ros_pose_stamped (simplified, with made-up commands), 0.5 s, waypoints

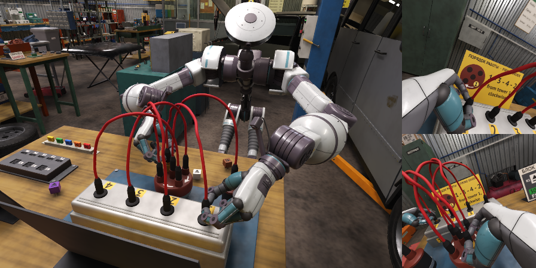R 910 -126 128, 29 73 -62, 93 -37 0, 5, tips 25 36 134, 28 68 136, 9 56 78. L 1084 44 143, 16 -80 -58, -98 -21 2, 5, tips 24 -38 133, 28 -71 135, 9 -56 78. Base. Camera 1450 140 536, -85 -25 -47, -29 96 2
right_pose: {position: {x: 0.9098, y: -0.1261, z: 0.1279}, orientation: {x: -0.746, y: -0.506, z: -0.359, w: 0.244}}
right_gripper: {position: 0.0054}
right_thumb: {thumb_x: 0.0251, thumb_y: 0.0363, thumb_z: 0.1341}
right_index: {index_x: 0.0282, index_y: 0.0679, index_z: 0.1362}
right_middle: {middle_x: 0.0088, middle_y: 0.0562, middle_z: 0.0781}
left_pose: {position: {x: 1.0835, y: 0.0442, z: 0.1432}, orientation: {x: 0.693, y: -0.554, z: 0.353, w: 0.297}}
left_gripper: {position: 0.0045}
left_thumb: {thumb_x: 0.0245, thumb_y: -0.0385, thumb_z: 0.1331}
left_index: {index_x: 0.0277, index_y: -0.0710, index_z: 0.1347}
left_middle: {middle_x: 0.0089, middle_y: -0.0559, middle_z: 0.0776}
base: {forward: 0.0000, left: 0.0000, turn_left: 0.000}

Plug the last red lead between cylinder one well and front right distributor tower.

right_pose: {position: {x: 0.9108, y: -0.1257, z: 0.1112}, orientation: {x: -0.746, y: -0.506, z: -0.357, w: 0.245}}
right_gripper: {position: 0.0000}
right_thumb: {thumb_x: 0.0264, thumb_y: 0.0542, thumb_z: 0.1252}
right_index: {index_x: 0.0313, index_y: 0.0494, index_z: 0.1245}
right_middle: {middle_x: 0.0088, middle_y: 0.0562, middle_z: 0.0782}
left_pose: {position: {x: 1.0836, y: 0.0442, z: 0.1255}, orientation: {x: 0.694, y: -0.554, z: 0.350, w: 0.297}}
left_gripper: {position: 0.0000}
left_thumb: {thumb_x: 0.0267, thumb_y: -0.0562, thumb_z: 0.1254}
left_index: {index_x: 0.0304, index_y: -0.0542, index_z: 0.1255}
left_middle: {middle_x: 0.0089, middle_y: -0.0557, middle_z: 0.0782}
base: {forward: -0.0001, left: 0.0000, turn_left: 0.000}
